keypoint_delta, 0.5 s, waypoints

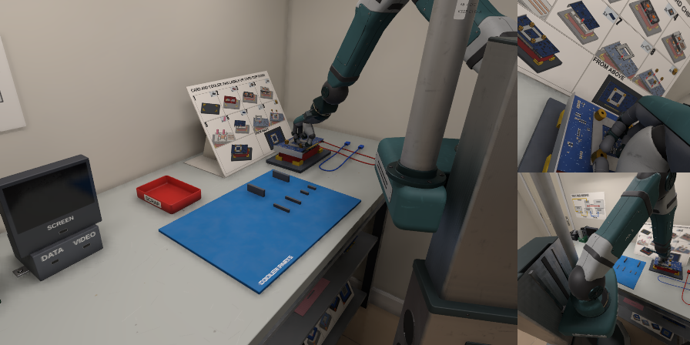R 151 411 1074, 0 100 1, -49 -1 87, 2, tips 17 34 106, 19 58 108, 7 44 70. Base. Camera 478, 1 43 90, 100 -2 0

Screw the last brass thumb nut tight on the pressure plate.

R500501501503500494498501502t495498499i505504499m500500499 B500500501
